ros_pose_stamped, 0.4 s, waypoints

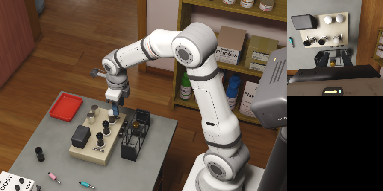R 497 -114 994, -1 1 -100, 11 -99 -1, 42. Base. Camera -14 794 2162, 28 -62 -73, -91 -41 0
pose: {position: {x: 0.4967, y: -0.1140, z: 0.9942}, orientation: {x: -0.999, y: -0.053, z: 0.003, w: 0.006}}
gripper: {position: 0.0420}
base: {forward: 0.0000, left: 0.0000, turn_left: 0.000}

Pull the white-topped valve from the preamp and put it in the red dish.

pose: {position: {x: 0.5319, y: -0.1194, z: 0.9875}, orientation: {x: -0.999, y: -0.053, z: 0.001, w: 0.006}}
base: {forward: 0.0001, left: 0.0000, turn_left: 0.000}
